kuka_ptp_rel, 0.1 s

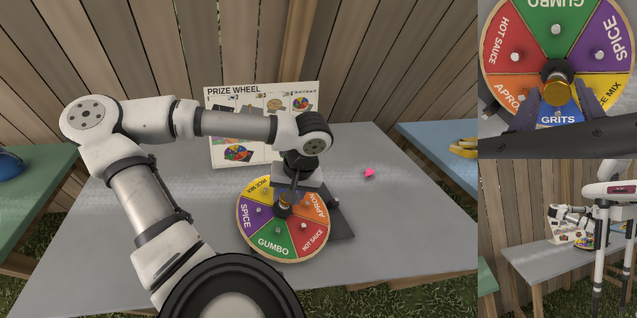R joints -42 108 76 139 68 85 -84, 494 -159 115, 0 0 -100, 24 97 0, 47. Torso joints 577. Base. Camera 249 -7 548, 68 -6 -73, -9 -100 0

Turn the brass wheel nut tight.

PTP_REL {A1 -0.05, A2 0.23, A3 -0.06, A4 0.17, A5 0.07, A6 -0.17, A7 -12.11}
